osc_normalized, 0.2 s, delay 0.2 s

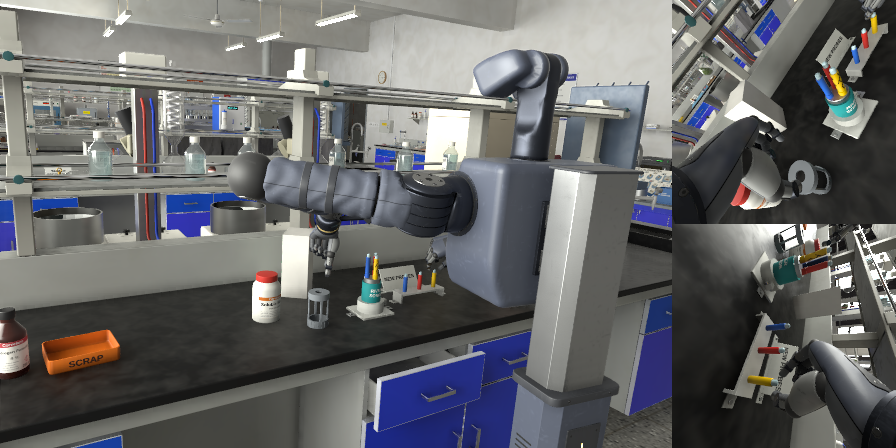R 612 -190 900, 57 -9 -82, 15 99 0, 13, tips 15 27 124, 15 66 125, 6 44 75, -10 40 66, -21 39 60. L 494 243 966, 4 5 -100, -95 32 -2, 44, tips 15 -8 124, 15 -90 126, 6 -44 75, -10 -40 66, -22 -39 59. Base. Camera -737 733 1372, 90 -37 -21, -37 -93 5

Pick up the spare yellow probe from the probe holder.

[0.003, 0.003, -0.055, 0.000, 0.000, 0.000, 0.74, 0.000, 0.000, 0.000, 0.000, 0.000, 0.000, 0.000, 0.000, 0.000, 0.000, 0.000, 0.000, 0.000, 0.000, 0.000, 0.016, -0.116, 0.078, 0.066, -0.051, -0.201, 0.61, 0.000, -0.029, 0.000, 0.000, 0.049, -0.001, 0.000, 0.000, 0.000, 0.000, 0.000, 0.000, 0.000, 0.000, 0.000, 0.000, 0.000, 0.000]
